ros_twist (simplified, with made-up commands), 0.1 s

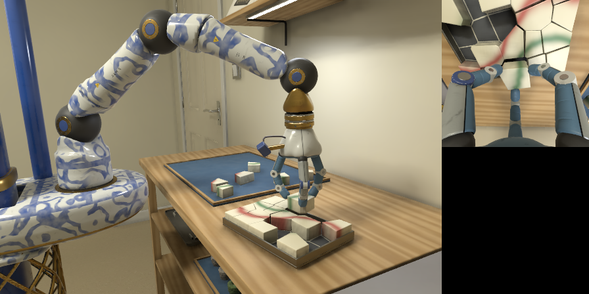R 479 -397 69, 2 0 -100, 50 87 1, 48, tips 0 -32 146, 27 16 146, -28 16 146. Base. Camera 64 -911 310, 40 89 -19, 91 -42 -4

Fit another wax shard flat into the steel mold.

twist: {linear: {x: -0.004, y: 0.001, z: -0.003}, angular: {x: -0.01, y: -0.04, z: 0.00}}
gripper: {position: 0.033}
thumb: {thumb_x: 0.000, thumb_y: 0.000, thumb_z: 0.000}
index: {index_x: 0.000, index_y: 0.000, index_z: 0.000}
middle: {middle_x: 0.000, middle_y: 0.000, middle_z: 0.000}
cmd_vel: {linear: {x: 0.000, y: 0.000}, angular: {z: 0.00}}
